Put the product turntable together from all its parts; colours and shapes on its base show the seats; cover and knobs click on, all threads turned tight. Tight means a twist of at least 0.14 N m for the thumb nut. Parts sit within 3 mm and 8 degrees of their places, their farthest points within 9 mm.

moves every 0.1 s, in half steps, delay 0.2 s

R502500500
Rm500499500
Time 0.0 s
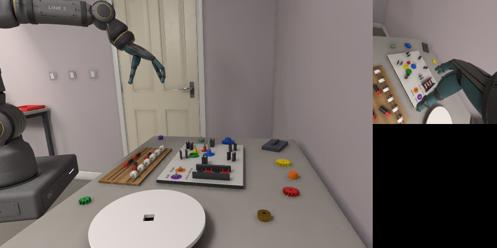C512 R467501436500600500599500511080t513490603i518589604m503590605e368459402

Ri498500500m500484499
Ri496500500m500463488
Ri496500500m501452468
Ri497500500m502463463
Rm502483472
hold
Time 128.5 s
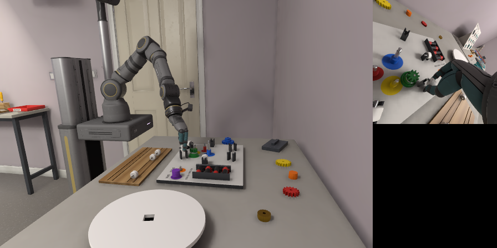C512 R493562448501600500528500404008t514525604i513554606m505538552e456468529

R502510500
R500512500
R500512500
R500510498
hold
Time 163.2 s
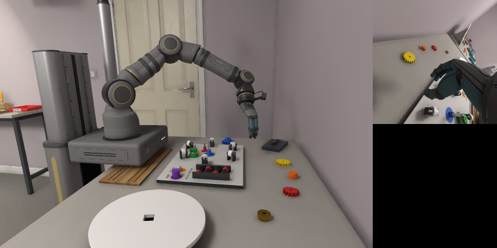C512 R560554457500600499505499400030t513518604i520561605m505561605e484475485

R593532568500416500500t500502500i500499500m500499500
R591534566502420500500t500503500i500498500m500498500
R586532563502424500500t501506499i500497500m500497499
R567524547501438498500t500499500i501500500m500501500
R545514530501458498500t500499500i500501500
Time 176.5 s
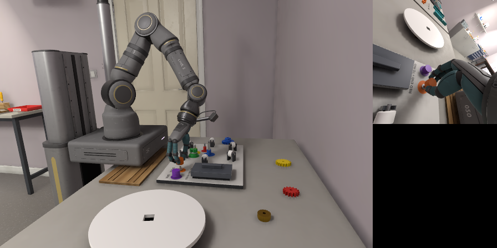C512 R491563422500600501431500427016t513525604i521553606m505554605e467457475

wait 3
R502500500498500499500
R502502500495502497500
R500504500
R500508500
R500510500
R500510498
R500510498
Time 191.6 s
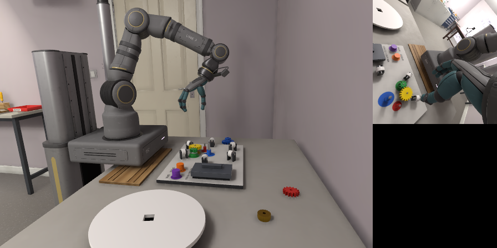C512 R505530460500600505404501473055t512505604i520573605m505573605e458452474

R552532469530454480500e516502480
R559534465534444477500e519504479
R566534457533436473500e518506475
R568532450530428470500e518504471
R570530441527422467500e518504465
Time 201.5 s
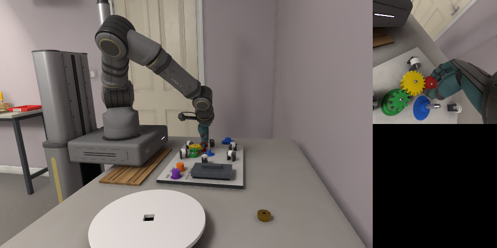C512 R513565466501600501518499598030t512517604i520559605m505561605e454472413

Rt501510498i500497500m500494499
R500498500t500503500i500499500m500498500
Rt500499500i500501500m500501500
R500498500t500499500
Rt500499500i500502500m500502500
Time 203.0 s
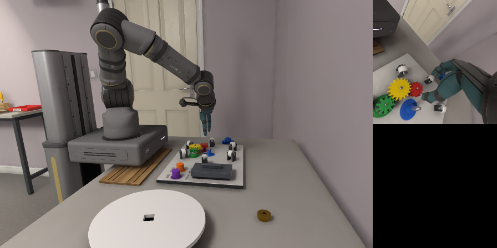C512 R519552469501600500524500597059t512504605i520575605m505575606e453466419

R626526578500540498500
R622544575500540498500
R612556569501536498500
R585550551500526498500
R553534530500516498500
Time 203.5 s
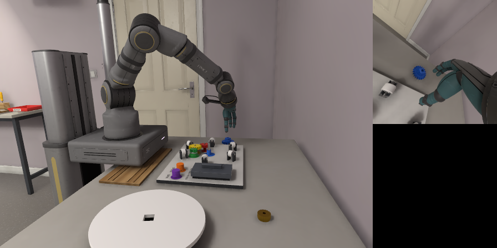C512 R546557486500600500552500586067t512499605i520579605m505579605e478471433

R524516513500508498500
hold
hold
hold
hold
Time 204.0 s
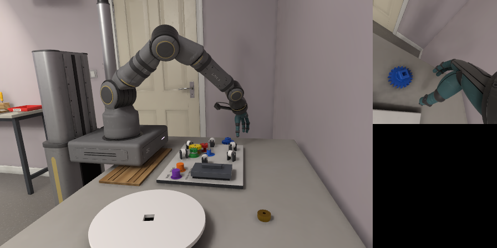C512 R556563492500600500560500580068t512499605i520579605m505579605e483474439

hold
hold
R499500496
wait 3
B499500500
B490501500
B476504501
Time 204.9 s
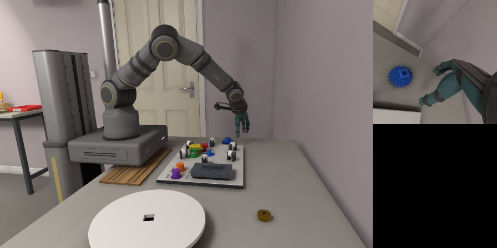C512 R556563492501600500560500580068t512499605i520579605m505579605e483474438

R494496501 B465506502
B464506502
B474504501
hold
hold
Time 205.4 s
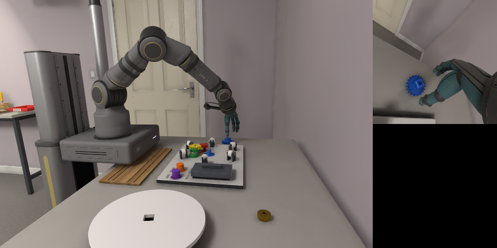C512 R542563498501600500559499580068t512499605i520579605m505579605e470474445

hold
hold
hold
hold
hold
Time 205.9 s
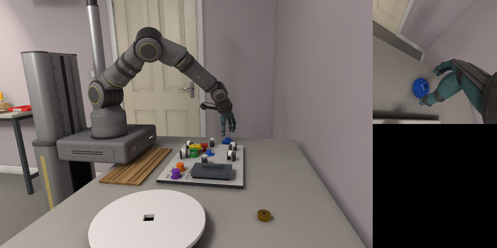C512 R542563498501600500559500580068t512499605i520579605m505579605e470474445

R500514498t501501500i500499500
R502528500t501505501i500497501m500498500
R502538500t500501500i500498500
R502536500t500502500i500498500
R500530498t500506500i500496500m500497500
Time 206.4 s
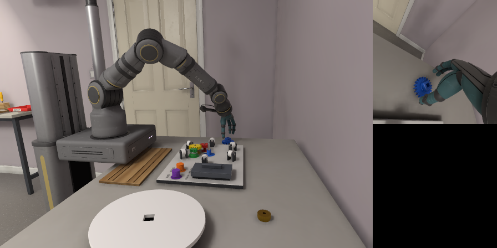C512 R542567498500600500559500580063t513502605i520577606m505578605e471476444

R500524498t500502500m500496500
R500518498t500503500i500495500m500495500
R500514498t500502500i500496500m500495500
R500508498i500496500m500495500
Rt500502500i500496500m500495500
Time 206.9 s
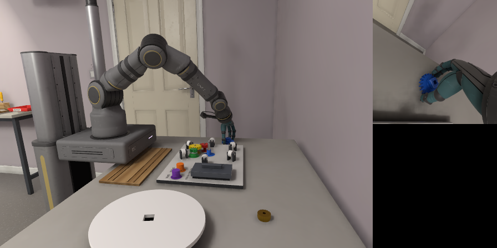C512 R542573498500600500559500580054t513505605i520572605m505573605e474480444

Ri500495500m500495500
Rt500503500m500495500
Rt500498500i500495500m500495500
Rt500501500i500499500m500499500
Rt500508499i499497499m500497499
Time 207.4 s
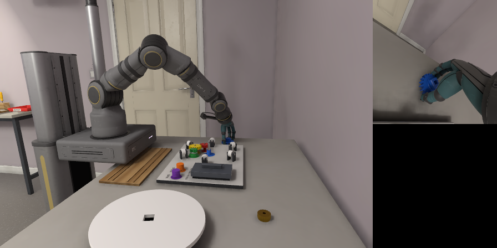C512 R542573498501600500559499580049t513505605i520567606m505568605e474480444

R500500498t501516499i499495499m500495499
R500490498t501517498i499493499m500493498
R497472495t501518498i499491499m500490498
R486442479500502502500
R474416453500506502500i499491499
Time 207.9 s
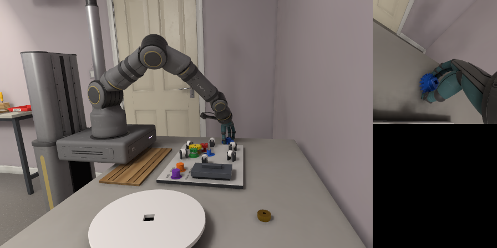C512 R542572498501600500559499580045t513508604i520566605m505567605e473479444

R453402419500508500500t500516498m500490498
R436410392500510500500
R425438374500512500500
R425468370500512502500
R427492374500512502500
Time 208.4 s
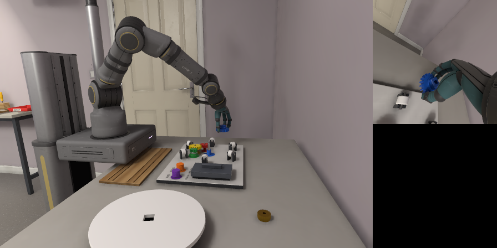C512 R531553479501600500565499576044t513508604i521565605m504566605e453465435

R432504385500512502500
R450514414
R468518446
R486516477500502502500
R496508491
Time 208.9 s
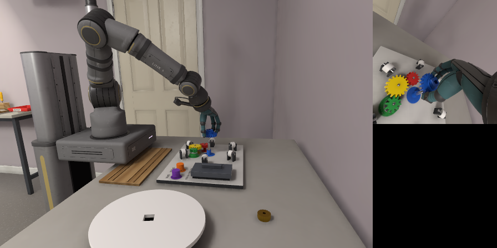C512 R517554456500600500570499571044t513508604i521565605m504566605e436464427

hold
R502500500498500500500
hold
hold
R500500498
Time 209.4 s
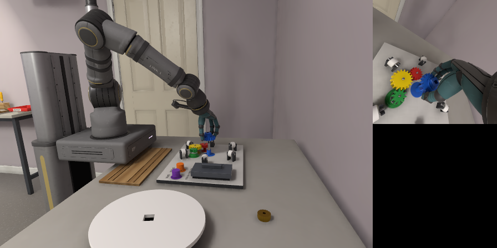C512 R516555455500600500571500571044t513508604i521565605m504566605e436464426

hold
R502500500501498498500
R504502501501498496500
R504506501
R502510501
R500512500
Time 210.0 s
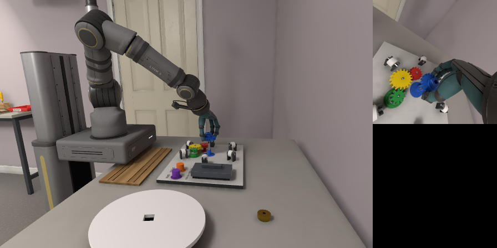C512 R517555455502600500570499571044t513508604i521565605m504566605e436465425

R500512500
R500512500
R500512500
R500512500
R500510500
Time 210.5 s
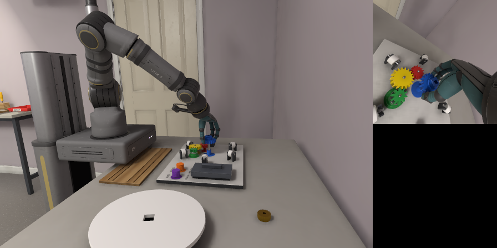C512 R517558455502600500570499571044t513508604i521565605m504566605e437466424

R500510500
R500512498
R500512498
R502512500
R502512500
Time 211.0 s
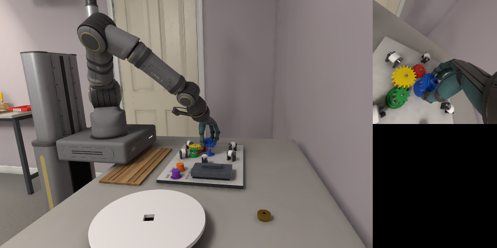C512 R517561455502600500570499571044t513509604i521565605m504566605e438467423

R502512500
R500512498
R500512500
R500512500i498490498m502492498
R500510500
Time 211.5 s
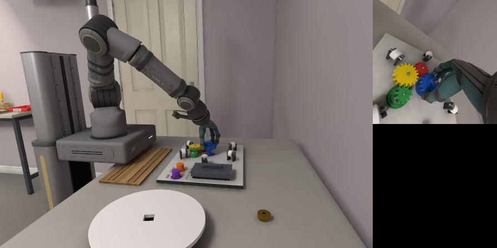C512 R517564455502600500570499571044t513509604i521565605m504565605e440469422

hold
R500502500
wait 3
Rt501512499i498494499m501494499
Rt500504500i499498500m500498500
R500498498t500499500i500501500m500501500
Rt500499500i500501500m500501500
Rt500499500i500501500m500501500
R502498500t500498500i500502500m500502500
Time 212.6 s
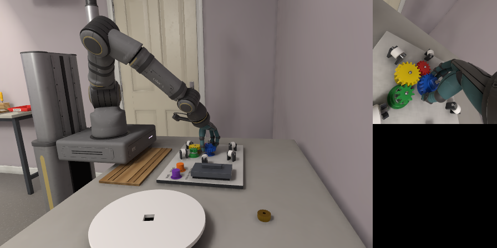C512 R517565455502600500570499571047t512507604i521566605m505567605e440470422

R502486500t500495500i500507500m500507500
R502466500t500493500i499510500m501509500
R500436500t500496500m501507500
R497414497500498500500t501505500i499496500m500496500
R489422480495494503500t501512500i499488500m500488500
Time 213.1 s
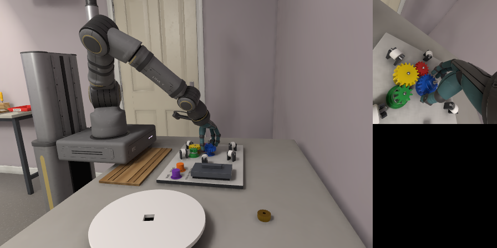C512 R517561455502600500570499571061t512501604i521574605m505575606e438467424

R477448456490486509500t500512500i499488500
R457476420482476517500t500512500i500489500m500489500
R441492389475466523500t500509500i500495500m500494500
R428500369467460525500t500503500i500496500m500496500
R425502364463458524500t500503500
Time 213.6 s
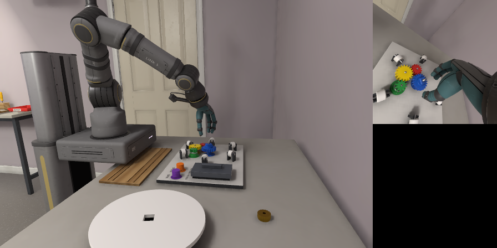C512 R511548445496600492562509578036t513514605i520562605m505563606e431461428

R423502363460458522500i500498500m500497500
R423502363460458520500t500507498i500496499m500495498
R420510361459458516500t500502500i500499500m500499500
R421520363458458513500i500501500m500501500
R425538370459460510500t500498501
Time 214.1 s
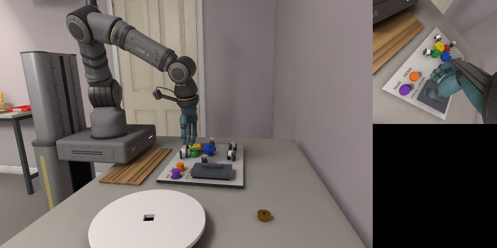C512 R493549413487591460530542586024t513520604i520558605m505557605e428460430

R432554385463464507500
R453562419472474505500m500501500
R474558455482484502500
R491542482
R497526495
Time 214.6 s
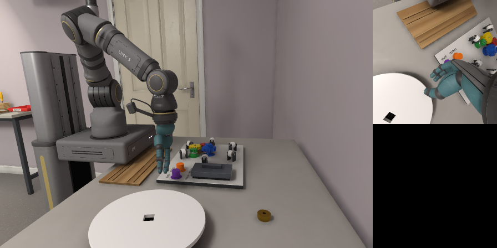C512 R478558387496576435505565576028t513519605i520559605m505559605e426462427

hold
hold
hold
hold
hold
R502500501
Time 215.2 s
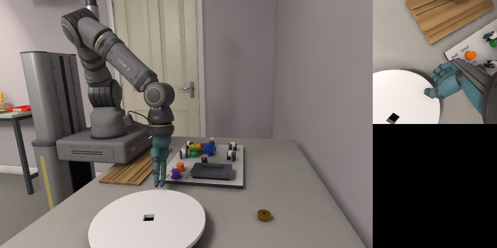C512 R478563385497574433503567574028t513519605i520559605m505560605e426463426

hold
hold
R502500500
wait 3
R500512500
R500524500
R500532500
R500528498
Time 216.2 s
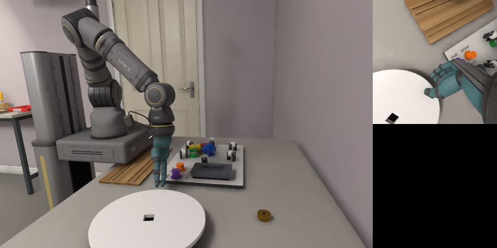C512 R478564386497574433503567574028t513519605i520559605m505560605e427464425

R500520492490500500500
R498510484478502501500
R499504480467500502500e528488520
R501500479464500503500t500502500e532488523
R501500479463500501500t500501500i500499500m500499500
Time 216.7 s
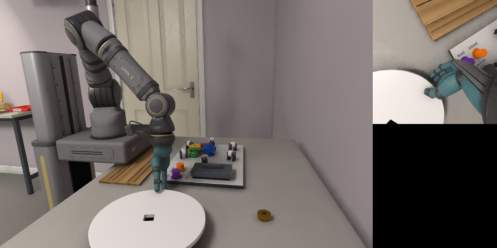C512 R478569383497568427503573568028t513519605i520559605m505560605e431464425

R501500481467500502500t500504500i500497500m500497500
R500500484471500501500t500504499i500498500m500498500
R501500485476500502500t501515496i499494499m500494498
R500500490t502525491i498488497m499488496
R499500496494500500500t500498501i500499500m500499500
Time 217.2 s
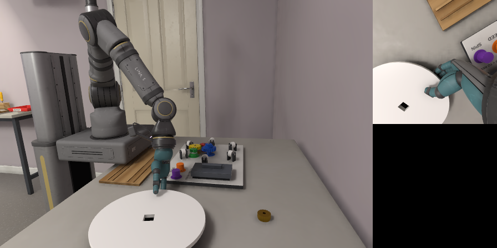C512 R478568378496547412502588547022t513523604i520557605m505557605e439462429

hold
Rt500494502i501502501m500501501
Rt501513496i499493498m500493498
Rt503527488i498486495m499487494
Rt499501501i500498501m500498501
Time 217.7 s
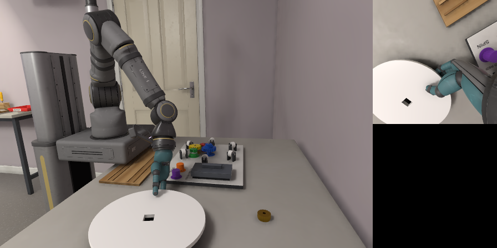C512 R477568378496542410502591542015t513526604i520554605m505554605e439462430

R502500500t500500501i501501500m500499500
Rt501511496i500495498m500494498
Rt503525487i498488494m500488493
Rt503525486i498488495m499487493
Rt503525486i498487495m499486493
Rt503524487
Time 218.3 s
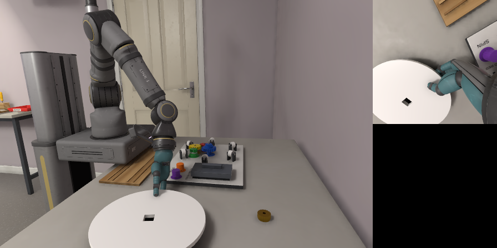C512 R478568377496542410502591542003t513534602i519550604m506550604e439462430

Ri498486495
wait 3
R500500500488500501500
R499498502474500502500
R500496502462500503500
R500492502459500502500
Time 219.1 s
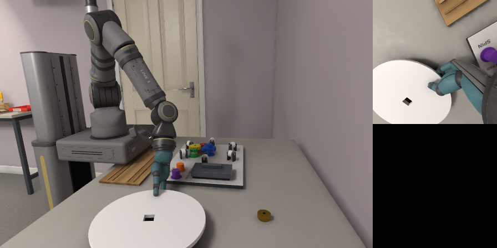C512 R477568377496536407501593536002t513534602i519549604m505550604e442463431

R500488502459500502500
R502482501461500499500
R502480501463500501500
R502474501465500500500t504526486i499489496m499489495
R500470502469500501500
